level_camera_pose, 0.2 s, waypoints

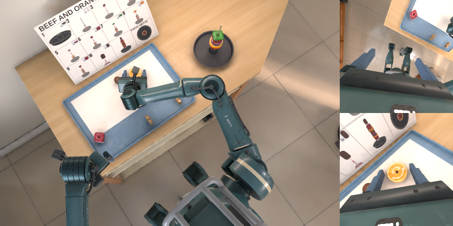R -143 1287 472, -1 67 74, 100 -1 2, 69. L -219 987 45, 0 100 0, 69 0 73, 110. Base. Camera 2153, 0 97 23, 100 0 0
R464822368499567574600499502069 L445747261500600500569500573110 B500500500

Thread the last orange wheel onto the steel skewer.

R464822368499567574600499503069
